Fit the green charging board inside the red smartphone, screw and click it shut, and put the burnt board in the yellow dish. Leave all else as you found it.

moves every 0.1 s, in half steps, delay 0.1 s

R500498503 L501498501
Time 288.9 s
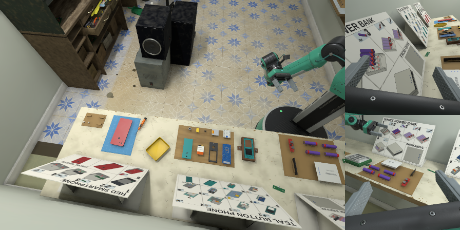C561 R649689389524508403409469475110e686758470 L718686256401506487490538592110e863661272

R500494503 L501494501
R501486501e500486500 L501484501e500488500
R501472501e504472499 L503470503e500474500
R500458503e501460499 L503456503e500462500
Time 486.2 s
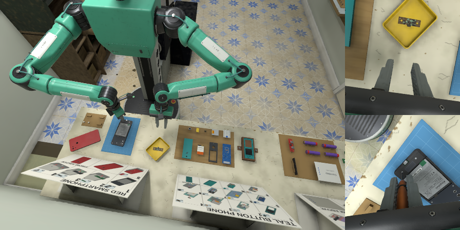C561 R420720366500600500554500416014e330650382 L480710347495594466401500516031e573658390

R494536500500616500500
R494536500500616500500
R494536500500616500500
R494536500500616500500
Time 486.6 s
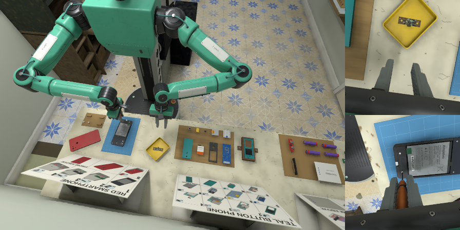C561 R420720365500600500474500403014e330656384 L480710347495594466401500516031e573658390

R493536501500616500500
R493532501500608500500
R496514501501570501500
R497494500
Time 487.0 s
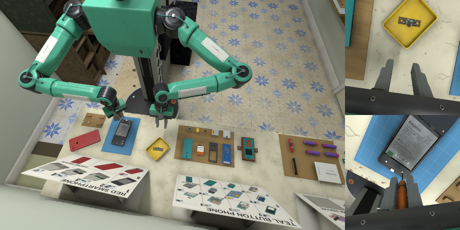C561 R420720365501600500412501453014e329662386 L480710347495594466401500516031e573658390

R499486499
R499484501
R499490504
hold
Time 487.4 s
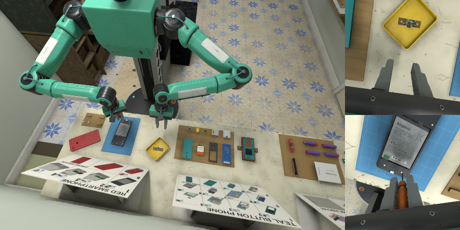C561 R420718365500600500407500463014e329662386 L480710346495594466401500516031e573658390

hold
hold
hold
hold
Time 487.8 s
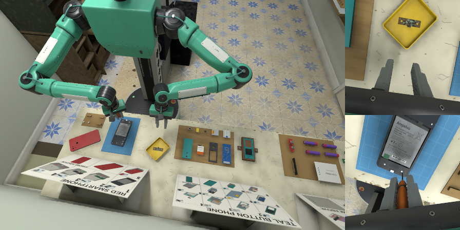C561 R419718365500600500407500463014e329662386 L480710347495594466401500516031e573658390

R500500503
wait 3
R497486500499502499500 L492498503497504503495
R496470496501502496500 L482494504493510507500
R491446480504504487500 L466490506486518511500
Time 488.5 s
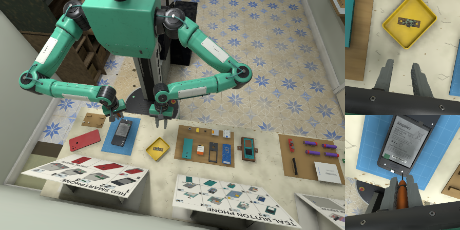C561 R420717365500600500407500464014e329662386 L480710347494594466401499517031e573658390

R484428465507506479500 L451488507482528516500
R479420451508508472500 L436486507476536521500
R478424445511510469500 L429482509472540526500
R483442458508508474500 L425480513473542527500
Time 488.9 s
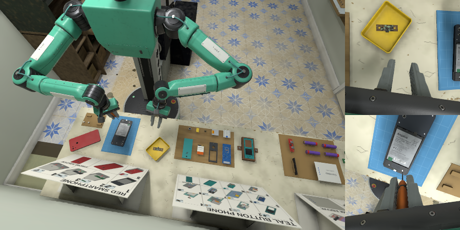C561 R417703358514599504406515468014e323658388 L470708347476587457407492536026e574659392

R490464473503506483500 L425478513473542527500e504510510
R494482489500502492500 L427480515470542527500e503510508
R497494497 L428480516470542527500e501512507
L428480516472544528500
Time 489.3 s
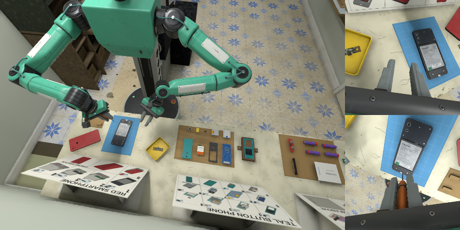C561 R415695351528596508408529473014e319656391 L455704349447570452425487564026e575662394

R500500503500500500500 L428476516472544528500
L429478517472542528500
L431480519472540526500
R499498501 L434486516476536521500e472528480
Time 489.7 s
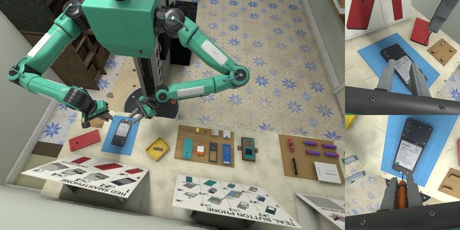C561 R415695351528596508408529473014e319657391 L440699352422548461451491587026e573665394

L435492509482528518500e463534478
L439500502487518513500e457532472
L443506495493510507500
L450512493
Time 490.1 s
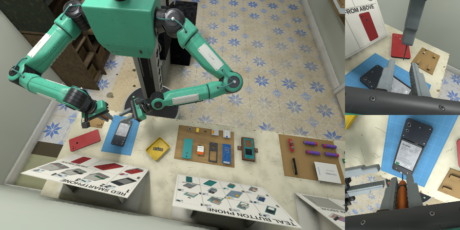C561 R415695350528596508408529473014e319657391 L425698353409532473472500596026e564673388

L459512493
L472508494
L483504497
L492502500
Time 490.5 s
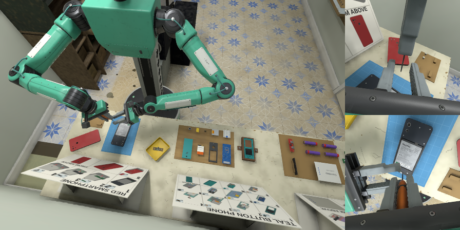C561 R414695350528596508408529473014e319657391 L417700351409531474473500596026e558677385

hold
hold
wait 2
L500498503500500500494
hold
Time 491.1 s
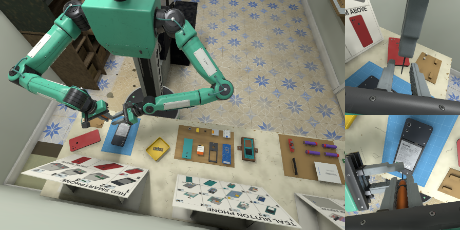C561 R415695350528596508408529473014e319657391 L416701351409531474472500596026e557678385

L500498503500500500494
hold
L499500501500500500495
hold
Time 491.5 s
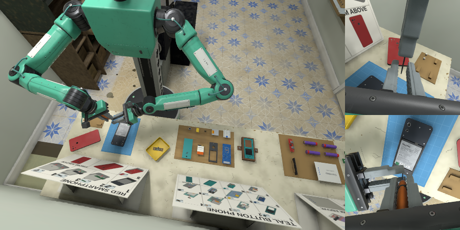C561 R414695350528596508408529473014e319657391 L416701351409531474472500596015e557678385

L500498503500500500497
hold
L500498503499500499497
hold
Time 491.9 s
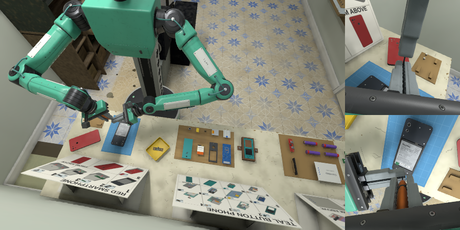C561 R415695350528596508408529473014e319657391 L416701351409531474472499596001e557678385

L499498501500500500500
hold
hold
R500498503500500500519
hold
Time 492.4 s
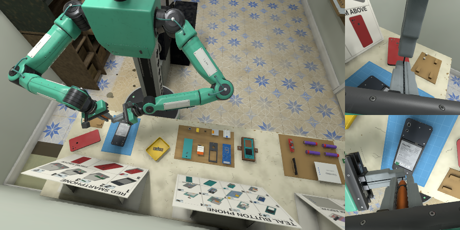C561 R414695350528596508408529473014e319657391 L416701351409531474473500596000e557678385

hold
hold
R499496501
R494482500
R487460499
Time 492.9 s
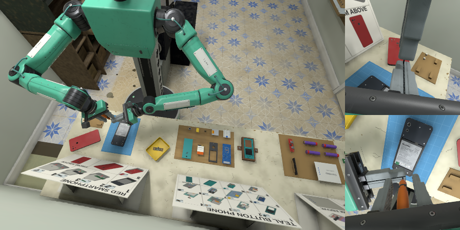C561 R414694350528596508408529473033e319657391 L416701351409531474473500596000e557678385

R477428497
R469404497
R456406499497496500500
R441426503493492499500 L500500503
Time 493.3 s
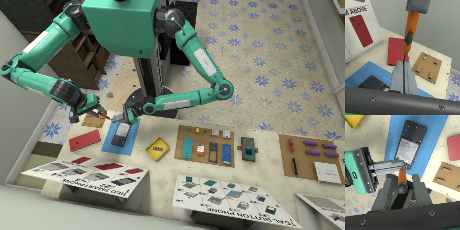C561 R409678349528596508408529473033e317650391 L416701351409531474473500596000e557678385

R418464512486486497500 L501502501501498496500
R397498519480478497526e420498575 L507508499504496487500
R387522526477474497500 L516520493510492470500
R384528526476474496500 L528532486515488453500e486446458
